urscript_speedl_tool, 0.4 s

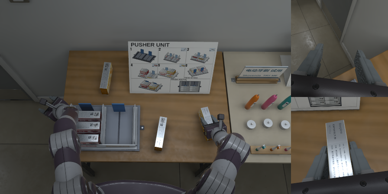R 303 1366 444, -18 66 73, 97 1 23, 40. L -451 1269 483, -66 61 44, 56 0 83, 62. Base. Camera 2254, 0 92 38, 100 0 0

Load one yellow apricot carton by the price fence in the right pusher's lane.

speedl(in_tool([0.004, 0.001, -0.002, 0.00, 0.00, 0.00]), a=5) # right
rq_move(156) # right
speedl(in_tool([0.004, 0.000, -0.003, 0.00, -0.01, 0.00]), a=5) # left
rq_move(86) # left
set_base([0.000, 0.000, 0.000])
